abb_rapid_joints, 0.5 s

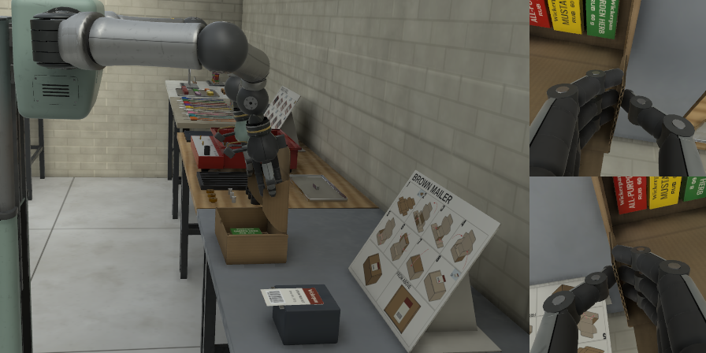R joints 93 30 -102 105 -72 -14 78, 558 -105 996, 26 6 -96, 8 99 8, 0, tips 0 -8 144, 23 4 145, 0 7 146, -23 10 147. L joints 93 32 -102 106 -71 -14 77, 556 116 993, 26 -5 -97, -7 100 -7, 0, tips 0 9 144, 23 -3 146, 0 -6 146, -23 -8 147. Torso joints 829. Base. Camera 253 -1629 1415, 18 95 -24, 98 -17 5
T_ROB_R: MoveAbsJ [92.6,30.5,-101.8,104.9,-71.8,-14.4,78.2], vmax, fine, tool0;
T_ROB_R: g_MoveTo 0.0;
T_ROB_R: Set_thumb [0.0,-7.8,144.2];
T_ROB_R: Set_index [23.0,3.8,145.5];
T_ROB_R: Set_middle [0.0,6.6,146.4];
T_ROB_R: Set_ring [-23.0,9.7,147.1];
T_ROB_L: MoveAbsJ [92.7,31.9,-102.3,105.6,-71.5,-14.2,76.8], vmax, fine, tool0;
T_ROB_L: g_MoveTo 0.0;
T_ROB_L: Set_thumb [0.0,9.1,143.9];
T_ROB_L: Set_index [23.0,-3.0,145.7];
T_ROB_L: Set_middle [0.0,-5.6,145.8];
T_ROB_L: Set_ring [-23.0,-7.9,147.3];
Set_torso [829.2];
Set_base [0.0,0.0,0.0];

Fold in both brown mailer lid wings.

T_ROB_R: MoveAbsJ [84.4,36.1,-106.2,122.8,-63.1,-47.3,89.9], vmax, fine, tool0;
T_ROB_R: Set_thumb [0.0,18.7,127.3];
T_ROB_R: Set_index [23.0,-7.7,139.8];
T_ROB_R: Set_middle [0.0,-9.2,138.6];
T_ROB_R: Set_ring [-23.0,-10.2,137.6];
T_ROB_L: MoveAbsJ [85.6,36.9,-108.2,123.4,-61.9,-46.8,89.1], vmax, fine, tool0;
T_ROB_L: g_MoveTo 0.3;
T_ROB_L: Set_thumb [0.0,-17.2,127.5];
T_ROB_L: Set_index [23.0,8.8,139.7];
T_ROB_L: Set_middle [0.0,8.2,139.1];
T_ROB_L: Set_ring [-23.0,12.2,137.5];
Set_torso [827.2];
Set_base [-0.2,0.0,0.0];
